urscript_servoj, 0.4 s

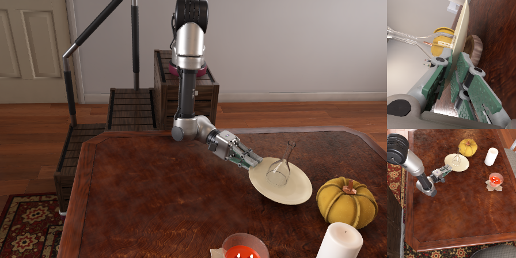R joints 99 65 102 130 75 101, 384 -737 62, 63 -77 -10, -6 7 -100, 10. Camera 15 -1547 695, 17 84 -52, 99 -16 7
servoj([1.7287, 1.1272, 1.7766, 2.2678, 1.3086, 1.7596])
rq_move(232)

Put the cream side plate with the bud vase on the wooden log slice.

servoj([1.7302, 1.1428, 1.7700, 2.2711, 1.3327, 1.7581])
rq_move(254)
